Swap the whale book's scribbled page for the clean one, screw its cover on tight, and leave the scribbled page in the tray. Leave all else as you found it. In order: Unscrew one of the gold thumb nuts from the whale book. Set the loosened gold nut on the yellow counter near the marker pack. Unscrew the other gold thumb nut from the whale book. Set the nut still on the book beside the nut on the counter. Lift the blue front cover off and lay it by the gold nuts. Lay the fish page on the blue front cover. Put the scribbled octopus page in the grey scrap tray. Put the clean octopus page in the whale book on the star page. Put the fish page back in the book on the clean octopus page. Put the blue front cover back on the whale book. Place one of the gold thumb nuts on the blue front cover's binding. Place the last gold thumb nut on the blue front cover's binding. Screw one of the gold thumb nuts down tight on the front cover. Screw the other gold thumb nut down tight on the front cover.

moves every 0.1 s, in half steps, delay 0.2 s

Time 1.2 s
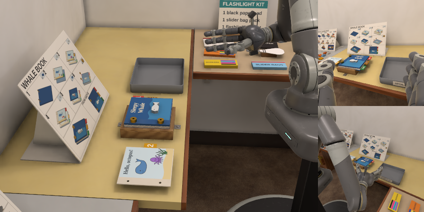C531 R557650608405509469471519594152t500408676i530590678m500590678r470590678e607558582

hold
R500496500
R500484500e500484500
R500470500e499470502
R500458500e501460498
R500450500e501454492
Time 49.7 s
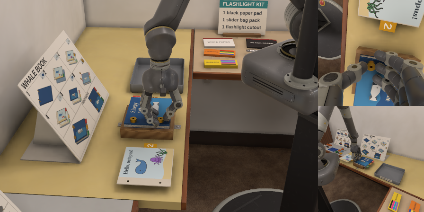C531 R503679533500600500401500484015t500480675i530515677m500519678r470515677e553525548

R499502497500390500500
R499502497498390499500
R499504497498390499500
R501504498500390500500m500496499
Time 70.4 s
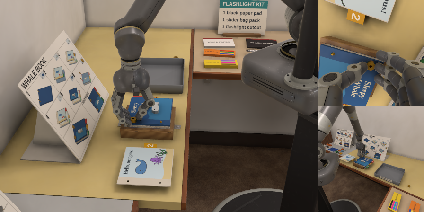C531 R481679535500600500408500461014t500480675i530519677m500518677r470519677e543535555

R500502500500386500500
R500502500500390500500
R501502498500392500500t500502500
R501502498500392500500
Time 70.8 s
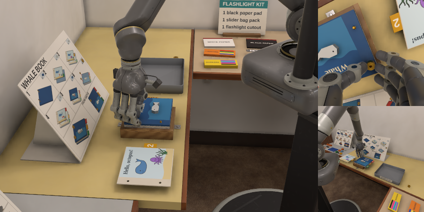C531 R481679535500600500462500408014t500480675i530519677m500518677r470519677e542537562

R500502500500392500500
R501502498498396499500t500501500m500499500e496522544
R501502498500398500500t500499500m500501500
R501504498500424500500t500498500i500502500m500502500r500502500
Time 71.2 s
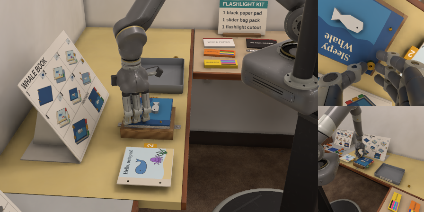C531 R481679535499600500543500410014t500480675i530519677m500518677r470519677e542540570

R501502498501468498500r500501500
hold
R500502500500500500500
hold
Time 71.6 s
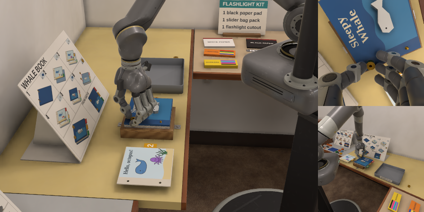C531 R481679535500600500584500445018t500479675i530520677m500520677r470520677e541543575

Rt500500499
R503500499500530500500e501486474
R503498499500574500500e504470441
R499496497500600500500
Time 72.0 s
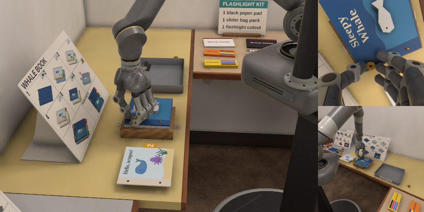C531 R481679535500600500582500442018t500478675i530521677m500520677r470520677e541543575

R498496499500608500500
R499498502500608500500
R500498500500610500500
R498500499500612500500t500499500i500501500m500501500r500501500
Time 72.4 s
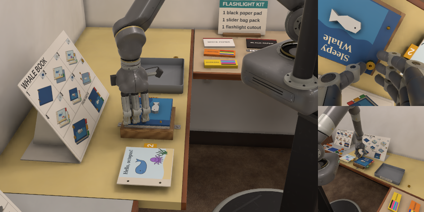C531 R481679535500600500519500402019t500478674i530521677m500520677r470520677e542538564

R498500499500614500500t500498501i500501501m500502501r500502501e502490455
R499500502500614500500
R500498500500612500500i500501501
R499500502500612500500t500499501m500501500
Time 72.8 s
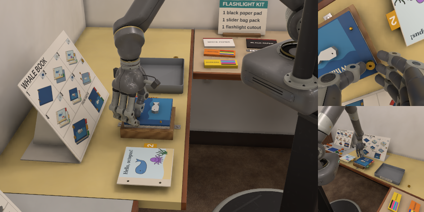C531 R481679535500600500436500423021t500477675i530522678m500521678r470521677e542535556

R499500502500612500500
R502500501500612500500
R502500501500612500500
R502500501500612500500
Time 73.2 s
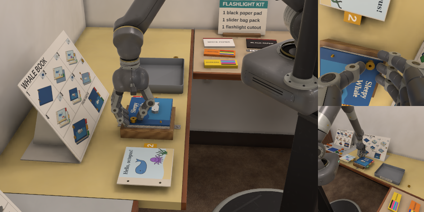C531 R480679535500600500400500499023t500476676i530522678m500522678r470522678e543534547

R501500503500612500500
R502500501500612500500
R502500501500612500500
R502500501501612498500
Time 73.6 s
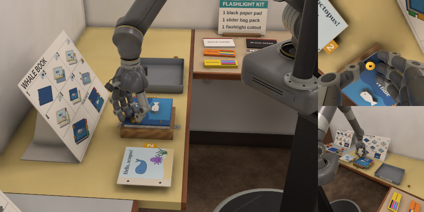C531 R481679535500600499436500577023t500476676i530522678m500522678r470522678e544534538

R502500501501612498500
R500500500502612501500
R503500499502612501500
R503500499500612500500
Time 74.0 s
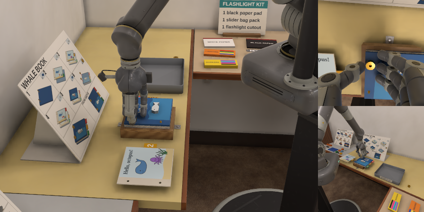C531 R481679535500600499518500598023t500476676i530522678m500522678r470522678e545535528

R500502500500612500500
R501502498500612500500t500501500i500499500e505522439
R501502498500612500500t500504499i500498500m500498500r500499500
R501500498502590501500t500503500i500497500r500498500
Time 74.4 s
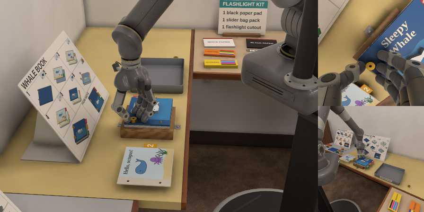C531 R481679535500600499592500539023t500476676i530522678m500522678r470522678e546539513

R500500500503544499500i500499500m500499500r500499500
Rt500504499i500497499m500497499r500497499
hold
Rt500505498i500497499
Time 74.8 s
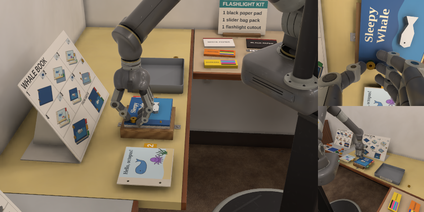C531 R481679535500600500600500497019t500478676i530520678m500521678r470520678e547542507

R502500501500478500500
R501500503498432499500
R501500503498398499500t500503499m500498500
R501500503500388500500
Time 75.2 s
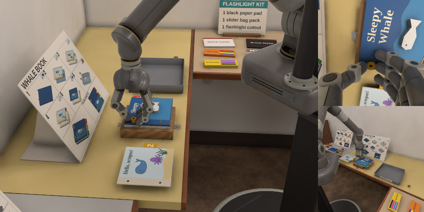C531 R481679535500600500599500512016t500480675i530517677m500520677r470519677e547541507

R502500501500386500500
R502500501500386500500
R501502503500388500500
R500500500500388500500
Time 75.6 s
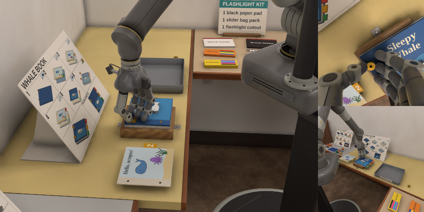C531 R481679535500600500545500589016t500480675i530517677m500519678r470519677e545536521

R499500502498388499500
R499502502498386499500
R499502502500386500500m500498499
R499500502500388500500
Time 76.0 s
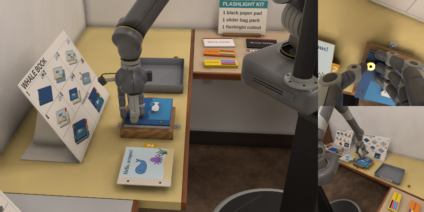C531 R481679535500600500470500595016t500480675i530517677m500519678r470519677e545534530

R499500502500388500500
R499502502500388500500
R500502500500388500500
R500502500500388500500
